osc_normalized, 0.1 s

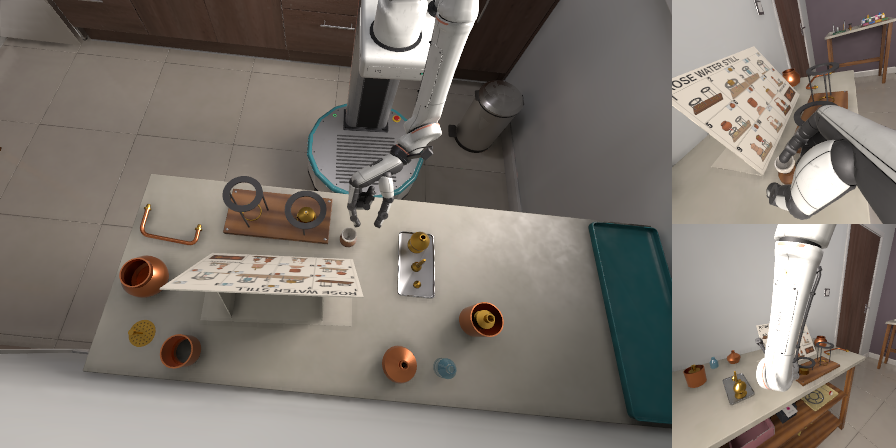R 676 -79 94, 77 1 -63, 2 -100 0, 20, tips 21 37 176, 22 96 178, 9 61 105, -14 57 94, -30 56 85. Base. Camera 1019 -199 940, -36 3 -93, -3 100 5

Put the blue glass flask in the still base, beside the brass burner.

[0.125, 0.073, 0.031, 0.000, 0.007, 0.032, 0.70, 0.000, 0.000, 0.000, 0.000, 0.000, 0.000, 0.000, 0.000, 0.000, 0.000, 0.000, 0.000, 0.000, 0.000, 0.000, 0.000, 0.000, 0.000]
